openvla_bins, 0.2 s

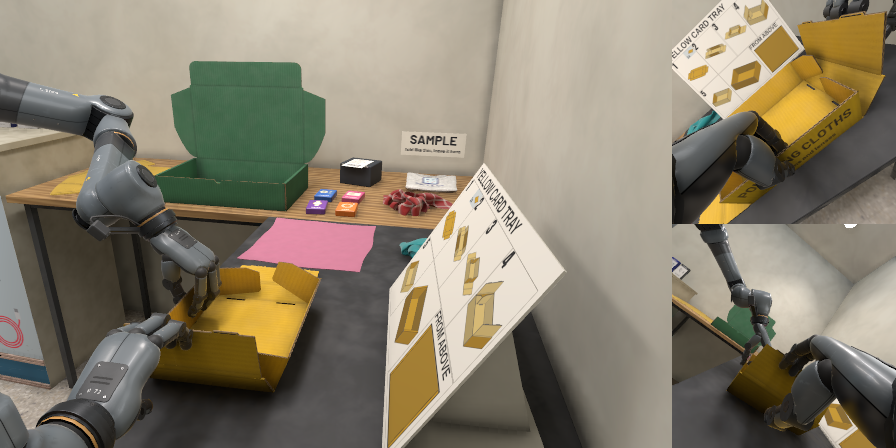R -221 177 543, 10 37 92, 12 -92 36, 59, tips 17 9 124, 27 84 125, 6 84 124, -16 84 121. L -245 141 770, -6 93 35, -98 -12 18, 0, tips 17 -38 123, 24 -52 124, 6 -52 123, -13 -51 120. Base. Camera 444, 1 -93 -35

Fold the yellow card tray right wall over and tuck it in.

130 118 135 124 128 128 157 128 128 128 128 128 128 128 128 128 128 128 128 128 128 128 128 128 128 0 128 128 128 128 128 128 128 128 128 128 128 128 128 128 128
